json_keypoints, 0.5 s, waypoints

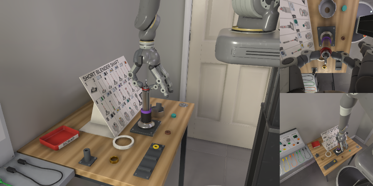R 436 28 981, 2 0 -100, -99 11 -2, 28, tips 0 -28 158, 30 100 173, 0 23 160, -30 101 173. Base. Camera 139 885 1326, 33 -87 -38, -94 -35 -1
{"arm": {"points": [434.2, 28.1, 1100.8, 460.0, 25.5, 981.2, 412.1, 30.6, 980.4], "thumb": [0.0, -28.2, 157.9], "index": [30.3, 100.4, 172.9], "middle": [0.0, 23.2, 160.1], "ring": [-30.3, 101.2, 173.3]}, "base": [0.0, 0.0, 0.000]}

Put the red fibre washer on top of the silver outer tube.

{"arm": {"points": [434.3, 28.2, 1096.0, 459.0, 25.9, 976.4, 413.6, 30.8, 975.6], "thumb": [0.0, -28.1, 157.9], "index": [30.3, 100.4, 173.9], "middle": [0.0, 22.8, 160.2], "ring": [-30.3, 100.9, 173.4]}, "base": [0.2, 0.0, 0.000]}
